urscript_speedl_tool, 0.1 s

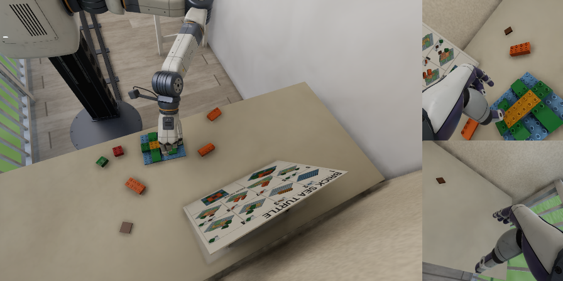R -504 494 204, 0 100 0, 28 0 -96, 96, tips 15 -12 123, 21 106 124, 4 106 125, -13 107 122, -28 104 102. L -86 657 321, 0 100 0, -7 0 100, 35, tips 15 -12 124, 15 -81 126, 6 -43 73, -10 -40 62, -22 -40 56. Base. Camera 738, 10 88 46, 99 -11 0

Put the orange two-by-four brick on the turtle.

speedl(in_tool([0.000, 0.000, 0.000, 0.00, 0.00, 0.00]), a=5) # right
rq_move(0) # right
set_thumb([0.000, 0.000, 0.000]) # right
set_index([0.000, 0.000, 0.000]) # right
set_middle([0.000, 0.000, 0.000]) # right
set_ring([0.000, 0.000, 0.000]) # right
set_little([0.000, 0.000, 0.000]) # right
speedl(in_tool([0.128, -0.190, 0.005, -0.02, 0.00, 0.74]), a=5) # left
rq_move(160) # left
set_thumb([0.000, 0.000, 0.000]) # left
set_index([0.000, 0.000, 0.000]) # left
set_middle([0.000, 0.000, 0.000]) # left
set_ring([0.000, 0.000, 0.000]) # left
set_little([0.000, 0.000, 0.000]) # left
set_base([0.000, 0.000, 0.00])
